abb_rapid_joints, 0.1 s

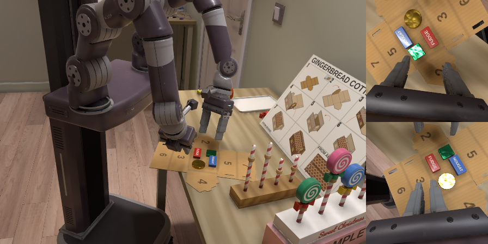R joints 15 20 28 119 62 40 21, 348 -134 64, 2 58 -82, 100 -6 -1, 16. L joints -19 23 28 102 43 30 40, 394 -5 61, -4 -35 -94, -87 48 -14, 66. Torso joints 652. Base. Camera 633 -950 633, -30 82 -48, 93 37 6
T_ROB_R: MoveAbsJ [14.7,20.3,28.3,118.6,62.0,39.7,21.1], vmax, fine, tool0;
T_ROB_R: g_MoveTo 15.9;
T_ROB_L: MoveAbsJ [-18.8,22.7,27.9,102.1,43.2,29.8,40.3], vmax, fine, tool0;
T_ROB_L: g_MoveTo 65.9;
Set_torso [652.2];
Set_base [0.0,0.0,0.0];

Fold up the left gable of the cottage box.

T_ROB_R: MoveAbsJ [13.7,20.8,28.1,117.9,61.5,39.6,20.9], vmax, fine, tool0;
T_ROB_L: MoveAbsJ [-20.2,22.2,26.4,103.3,32.3,29.4,38.6], vmax, fine, tool0;
T_ROB_L: g_MoveTo 70.9;
Set_base [-0.1,-0.1,0.0];
